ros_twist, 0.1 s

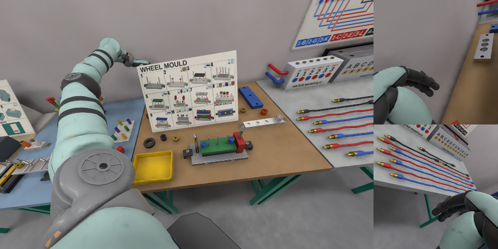R 439 -332 1052, 0 1 -100, 100 0 0, 65, tips 12 1 104, 20 78 105, 5 78 105. L 492 648 1012, 2 -38 -92, -100 -5 0, 68, tips 12 1 105, 20 -80 105, 5 -80 106. Base. Head 41 39. Camera 158 58 1307, 45 52 -73, 65 -75 -13

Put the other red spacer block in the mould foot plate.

right_twist: {linear: {x: 0.000, y: 0.000, z: 0.000}, angular: {x: 0.00, y: 0.00, z: 0.00}}
right_gripper: {position: 0.065}
right_thumb: {thumb_x: 0.000, thumb_y: 0.000, thumb_z: 0.000}
right_index: {index_x: 0.000, index_y: 0.000, index_z: 0.000}
right_middle: {middle_x: 0.000, middle_y: 0.000, middle_z: 0.000}
left_twist: {linear: {x: 0.002, y: 0.003, z: -0.203}, angular: {x: -0.15, y: -0.03, z: 0.03}}
left_gripper: {position: 0.068}
left_thumb: {thumb_x: 0.000, thumb_y: 0.000, thumb_z: 0.000}
left_index: {index_x: 0.000, index_y: 0.000, index_z: 0.000}
left_middle: {middle_x: 0.000, middle_y: 0.000, middle_z: 0.000}
cmd_vel: {linear: {x: 0.000, y: 0.000}, angular: {z: 0.00}}
head: {pan: 0.00, tilt: 0.00}
